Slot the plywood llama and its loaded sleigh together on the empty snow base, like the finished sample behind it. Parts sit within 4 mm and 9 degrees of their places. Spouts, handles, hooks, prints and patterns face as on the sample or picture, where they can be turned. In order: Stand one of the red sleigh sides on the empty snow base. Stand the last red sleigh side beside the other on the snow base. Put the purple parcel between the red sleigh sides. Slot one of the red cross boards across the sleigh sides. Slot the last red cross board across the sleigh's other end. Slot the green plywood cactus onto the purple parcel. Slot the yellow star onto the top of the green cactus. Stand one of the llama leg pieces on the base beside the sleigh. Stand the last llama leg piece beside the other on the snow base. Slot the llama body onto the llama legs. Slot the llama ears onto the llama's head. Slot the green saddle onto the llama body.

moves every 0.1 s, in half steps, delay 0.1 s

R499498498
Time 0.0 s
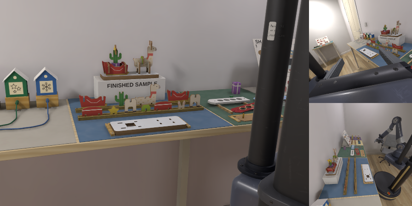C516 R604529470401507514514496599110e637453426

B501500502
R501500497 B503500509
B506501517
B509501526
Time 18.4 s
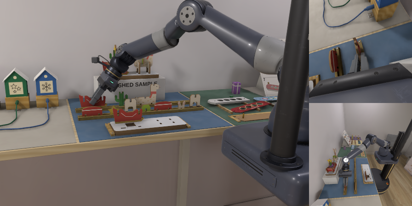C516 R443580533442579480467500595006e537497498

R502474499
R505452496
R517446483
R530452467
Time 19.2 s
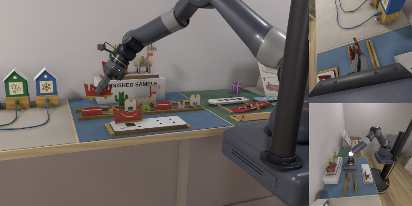C516 R452566522442579481468500595005e545476490

R566478418
R564480418
R566482418499498498500
R566484418
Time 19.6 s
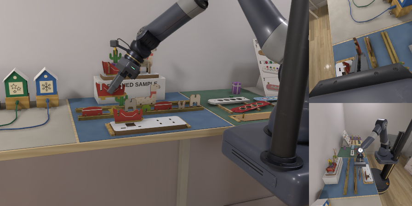C516 R466561504442579481468500595005e554461479

R563494421
R560510429
R546528443
R533542459
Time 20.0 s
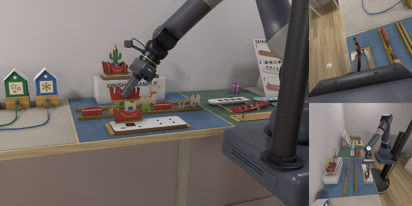C516 R480561487442579480467500595005e563452470

R521548477
R513548488
R507536495
R504522499
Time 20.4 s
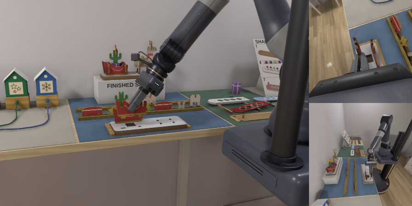C516 R485571481443580480467500595005e559454470

R502510499
R502504499
R502502499
hold
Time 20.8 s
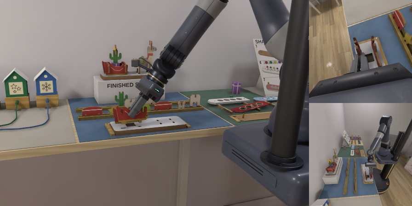C516 R485575481443580480467500595005e557456472

hold
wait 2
R502506499
R500510500
R500508500
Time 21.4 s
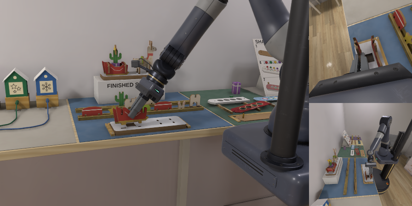C516 R485575481443580480467500595005e556456472

hold
hold
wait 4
R504500499
R504502499
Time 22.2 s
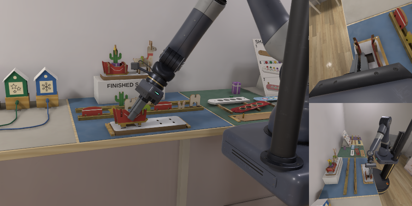C516 R485577481443580480467500595005e555457472

R503506501
R503508501
R502508499
R502510499
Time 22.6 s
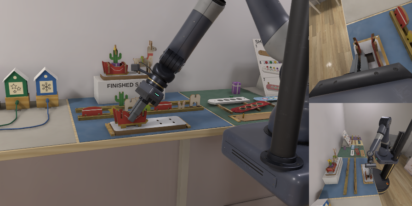C516 R485578481443580480467500594005e555458473

R502510499
R502512499
R500512500
R499514498
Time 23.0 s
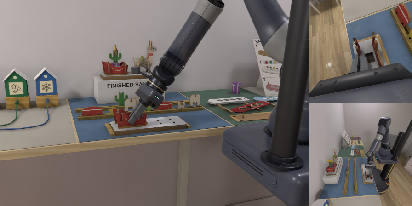C516 R485580481442579480467500595005e553459474

R499516498
R501514497
R502506499
R502498499
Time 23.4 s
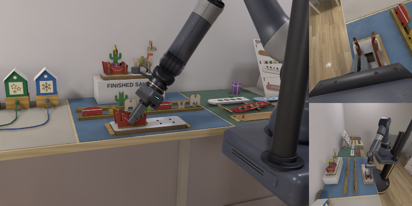C516 R485580481442579480467500595005e553459474

R502496499
hold
hold
hold
hold
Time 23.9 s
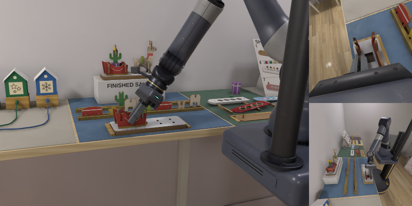C516 R485580481443580480467500595005e553459473

hold
R503496501
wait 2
R502498499
R502498499500500500531
hold
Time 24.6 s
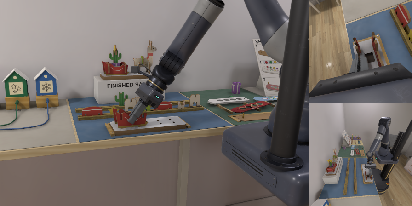C516 R485580481443580480467500595005e554458473

hold
hold
hold
hold
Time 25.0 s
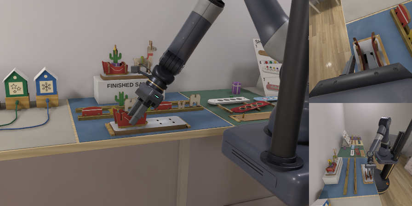C516 R485579481443580480467500594036e554458473

R503496501
R510474503
R517452506500502500500
R527442515503510503500
R533444528506518504500
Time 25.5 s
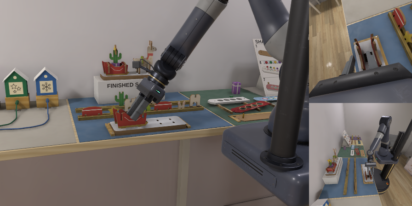C516 R487574482443580480468500595036e558455472

R539454543508528503500
R543468554509534501500
R547482559506534500500
R546490561506536500500
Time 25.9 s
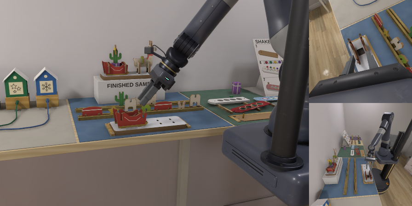C516 R495564490439579496487494599036e570448467

R546496561506536498500
R545498559506536498500
R545498559507536497500
R545500558507536495500
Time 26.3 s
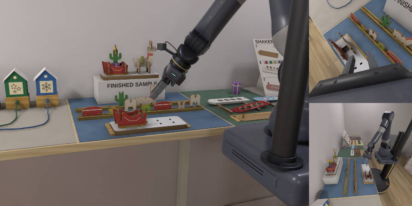C516 R505563504441579516514491599036e575446467

R545500558507536495500
R545500558507536497500
R544498556506534498500
R546500555507534495500
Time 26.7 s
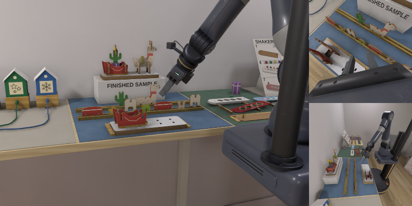C516 R514563517451580535540485590036e577445467

R546500555507536495500
R546498555507536495500
R545498553507536495500
R544498551505536496500
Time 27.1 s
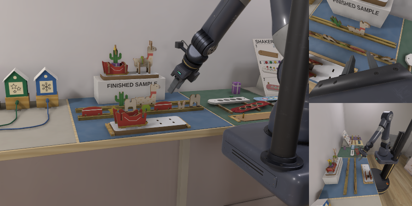C516 R524563529464579550562480576036e578445469

R544498551505536496500
R543498549505534496500
R543498549507536495500
R545498549507536495500
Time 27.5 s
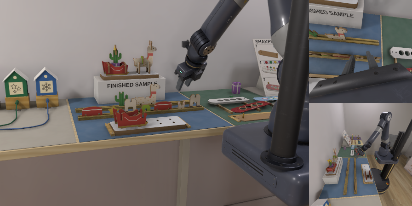C516 R533563541482578560580476556036e577447473

R545498549505536496500
R545498547505534496500
R543498548505536496500
R542498546505536496500
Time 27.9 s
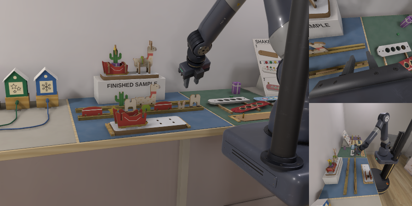C516 R543563552502576565591471531036e575449478

R543498543505534496500
R543498543506536498500
R543498543504536499500
R543498543504536499500
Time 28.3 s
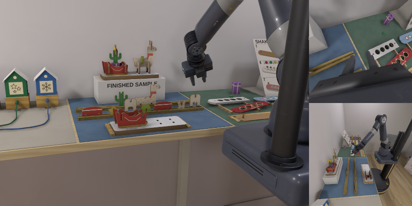C516 R552563562521574564595469504036e572453484

R543498543504536500500
R542498541504536500500
R542498539504536500500
R542498539504536500500
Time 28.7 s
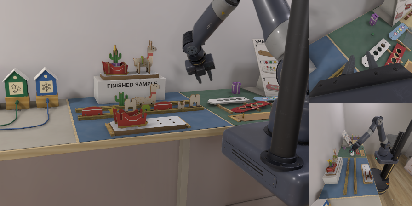C516 R561563572538572558592469477036e571458491

R540498540504534500500
R540498542504534500500
R540498542505536502500
R542500539506536504500
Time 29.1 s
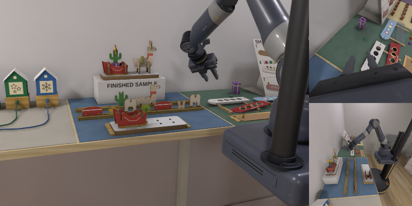C516 R569563581552571547583470453036e571464500

R542500539506534504500
R540498542506534504500
R540498540507532506500
R540500542507532508500
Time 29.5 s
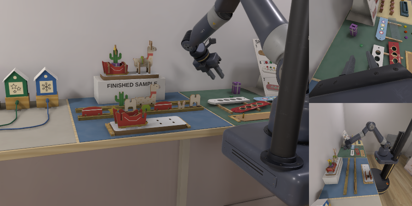C516 R578563590561571535568475431036e573472509

R540500542507534508500
R541500544506532509500
R541500544507530508500
R540500542510530509500
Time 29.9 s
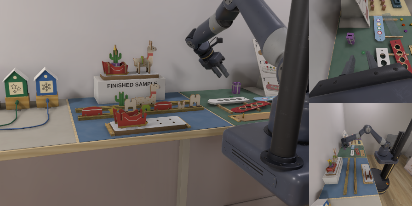C516 R586563600564574522550482415036e576481517

R539502545511528511500
R539502545511526511500
R537504543510524509500
R533506539510520509500
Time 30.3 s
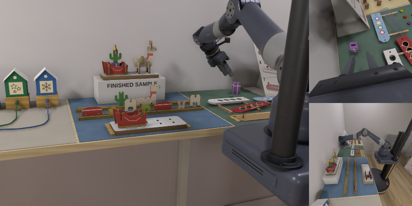C516 R595563610562578513531492405036e581493525

R526508528509514507500
R519508516506508504500
R511506506503504501500
R503502503
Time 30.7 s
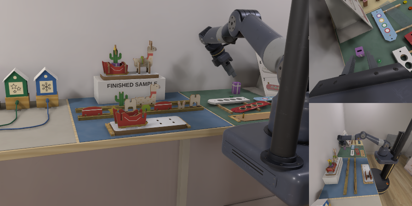C516 R601565617559580511520499402036e585503530

R500498500502500499500
hold
hold
hold
